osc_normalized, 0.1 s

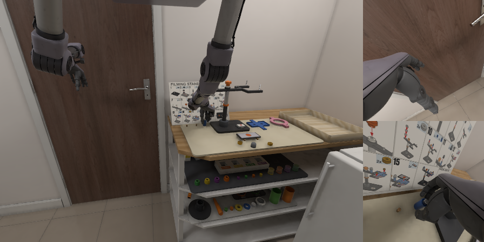R 503 -308 43, 0 0 -100, 71 -70 0, 38, tips 15 20 124, 23 73 126, 5 74 125, -11 40 66, -27 38 59. L 592 424 272, 0 0 -100, -100 0 0, 96, tips 15 12 123, 26 -105 124, 5 -106 125, -16 -106 122, -40 -102 103. Base. Camera -480 37 471, 91 -17 -38, -19 -98 1

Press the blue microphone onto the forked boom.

[0.000, 0.000, 0.000, 0.000, 0.000, 0.000, 0.40, 0.000, 0.000, 0.000, 0.000, 0.000, 0.000, 0.000, 0.000, 0.000, 0.000, 0.000, 0.000, 0.000, 0.000, 0.000, 0.000, 0.000, 0.000, 0.000, 0.000, 0.000, -1.00, 0.000, 0.000, 0.000, 0.000, 0.000, 0.000, 0.000, 0.000, 0.000, 0.000, 0.000, 0.000, 0.000, 0.000, 0.000, 0.000, 0.000, 0.000]
